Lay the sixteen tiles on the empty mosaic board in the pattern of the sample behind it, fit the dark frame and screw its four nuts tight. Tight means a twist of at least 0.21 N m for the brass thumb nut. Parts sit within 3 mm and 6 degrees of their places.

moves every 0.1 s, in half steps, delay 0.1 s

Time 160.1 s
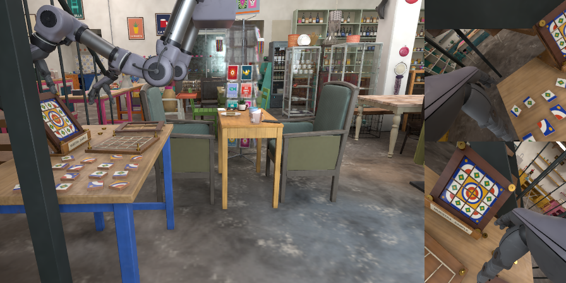C516 R353545608500600500400500498096t515488623i526605624m505606625r484606622l460602603e456505597 L361517462500600500600500502096t515512623i526395624m505394625r484394622l460398603e456504475

hold
R507502500500504500500 L500492500499500503500
R521504503499508498500 L497480499500498507500
R545506506499518496500 L497456499500496514500
R574510513500530493500 L496428501501494523500
R598508517501540494500 L503404501502490532500
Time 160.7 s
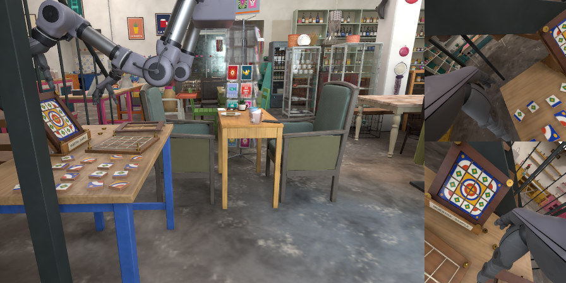C516 R362546609502600499401502511096t515488623i526605624m505606625r484606622l460602603e464508596 L360508462490599500599510504096t515512623i526395624m505394625r484394622l460398603e456504475

R615502522501548494500 L510386501502488539500
R626492527501554497500 L522378500504488543500
R625484529501556502500 L532382498504488543500
R615476529502552503500 L552390494507486543500
R603474528502546503500 L572404493512482543500
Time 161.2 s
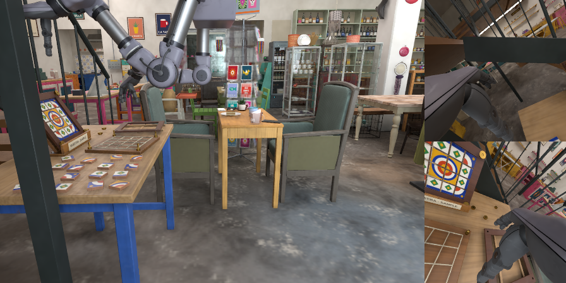C516 R392543616502600499416502554096t515488623i526605624m505606625r484606622l460602603e491511592 L365477462454589500588545516096t515512623i526395624m505394625r484394622l460398603e461506477

R578476523504536502500 L586452488513478530500
R554482517503526501500 L594514486515478512500
R528490510503514501500 L587570486514480493500
R509496503500504500500 L570596487509484482500
L560610489508486476500
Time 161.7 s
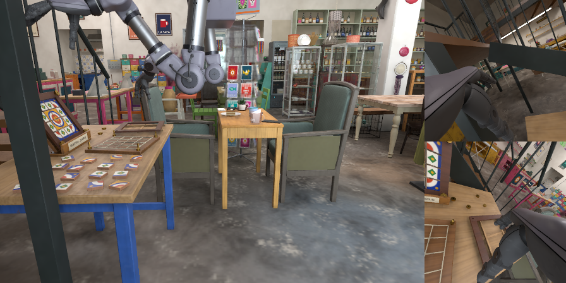C516 R405539620500600500428500569096t515488623i526605624m505606625r484606622l460602603e501510591 L387482459447585501579549536096t515512623i526395624m505394625r484394622l460398603e486511480

L557612491506488472500
L559610492504490471500
L560606493503492472500
L566606494502492470500
L570604494502492470500
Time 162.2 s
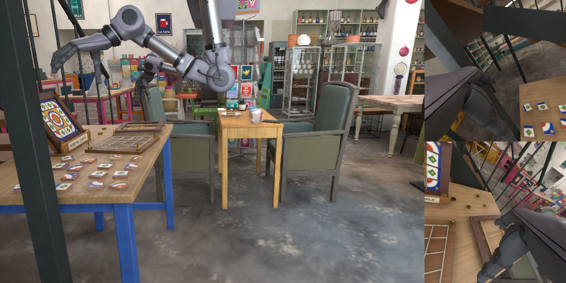C516 R404539619500600500428500569096t515488623i526605624m505606625r484606622l460602603e501510591 L403511457470595500585526545096t515512623i526395624m505394625r484394622l460398603e509508481

L574596496502492470500
L579596496500492471500
L577586497501494473500
L573574497501496476500
L558554497499496481500
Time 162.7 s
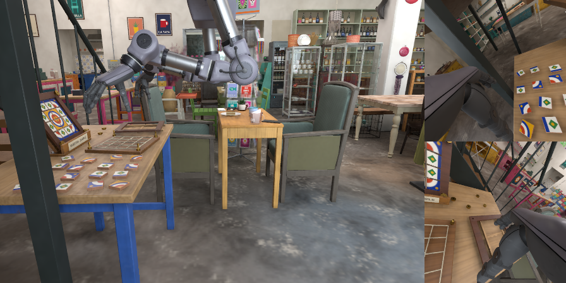C516 R404539620500600500428500569096t515488623i526605624m505606625r484606622l460602603e501510591 L423534456494600500586505550096t515512623i526395624m505394625r484394622l460398603e526502482

L540536499498498487500
R500500500 L520518501500498493500
hold
hold
L500500500
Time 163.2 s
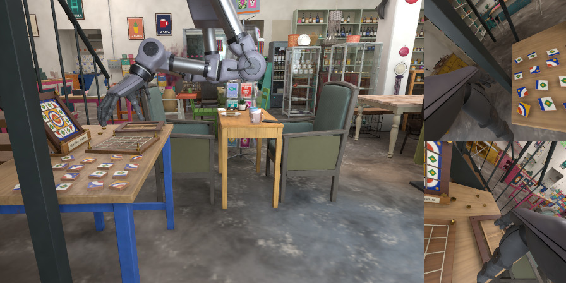C516 R404539619500600500428500569096t515488623i526605624m505606625r484606622l460602603e501510591 L429539456500600500585500552096t515512623i526395624m505394625r484394622l460398603e530500483

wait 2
B500500501
B501502506
B501506516
B502510527
B503513539
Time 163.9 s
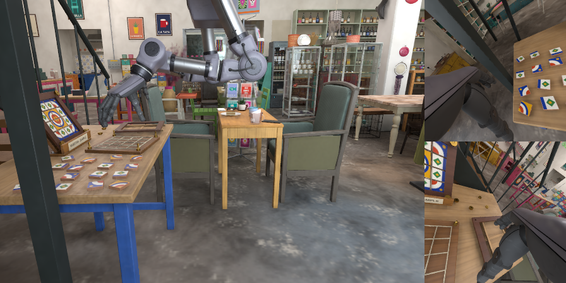C516 R401539614500600500425500566096t515488623i526605624m505606625r484606622l460602603e498510589 L432539451500600500583500555096t515512623i526395624m505394625r484394622l460398603e531500482

B504517549
B504520557
B504523565
B504525573
B505527578
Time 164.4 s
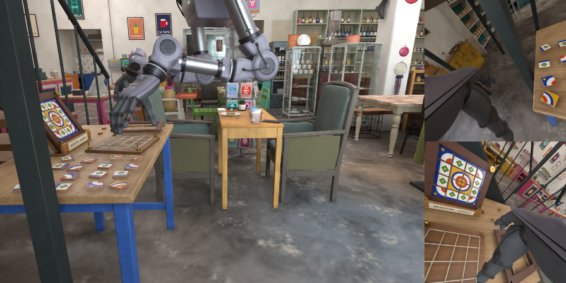C516 R385539581500600500413500549096t515488623i526605624m505606625r484606622l460602603e486510577 L450539429500600500570500571096t515512623i526395624m505394625r484394622l460398603e541500479

B505528582
B505529584
B505529584
B505529583
B505529581
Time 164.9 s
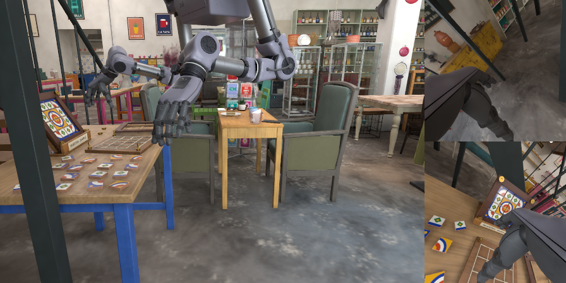C516 R376539531500600500402500521096t515488623i526605624m505606625r484606622l460602603e473510557 L483539404500600500546500589096t515512623i526395624m505394625r484394622l460398603e555500480

B504527576
B504524570
B504522563
B504519555
B503516545
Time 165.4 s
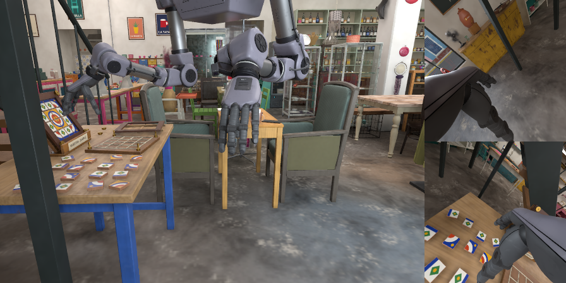C516 R380539489500600500400500497096t515488623i526605624m505606625r484606622l460602603e468510538 L515539392500600500523500597096t515512623i526395624m505394625r484394622l460398603e566500483

B502512536
B502508526
B501504514
hold
hold
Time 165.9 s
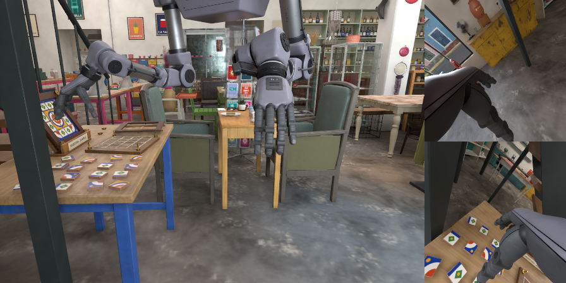C516 R384539476500600500401500489096t515488623i526605624m505606625r484606622l460602603e467510532 L525539390500600500515500599096t515512623i526395624m505394625r484394622l460398603e569500485

hold
hold
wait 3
Rr501492501l500499501
Rr503462496l504480506
Rr505437470l511449498
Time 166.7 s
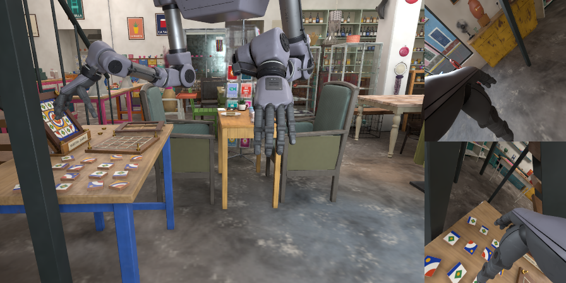C516 R384539477500600500401500489096t515488623i526605624m505606625r484601622l461601604e467510532 L525539390500600500515500599096t515512623i526395624m505394625r484394622l460398603e569500485

Rr504446450l512438471
Rr502471453l508458452
Rr500495472l503484461
hold
Rr500501495l500500495
